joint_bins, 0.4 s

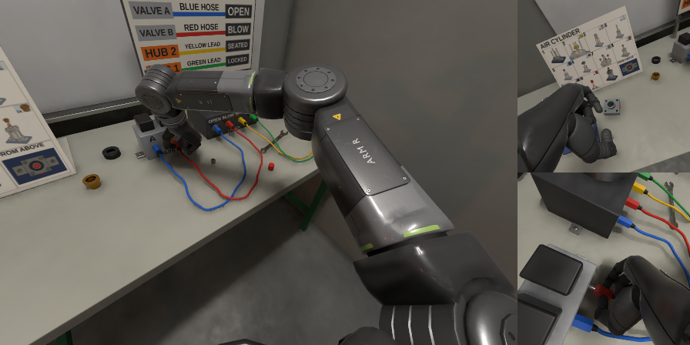R joints 114 19 -110 66 -91 81 -40, 669 -130 30, 23 41 -88, 8 -91 -41, 3, tips 17 34 105, 19 59 107, 7 45 63, -10 43 56, -22 41 51. L joints 153 82 -102 124 -82 84 -119, 407 301 237, 5 -31 -95, -99 -17 0, 17, tips 17 -25 106, 17 -70 108, 7 -43 74, -10 -40 66, -22 -39 60. Torso joints 169. Base. Head -33 36. Camera 158 -46 431, 56 -44 -70, -54 -84 10

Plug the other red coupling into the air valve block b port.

128 130 128 131 128 128 130 16 126 115 135 125 141 134 128 128 128 128 128 128 128 128 128 128 128 128 128 128 128 128 46 128 128 128 128 128 128 128 128 128 128 128 128 128 128 128 128 128 128 128 128 128
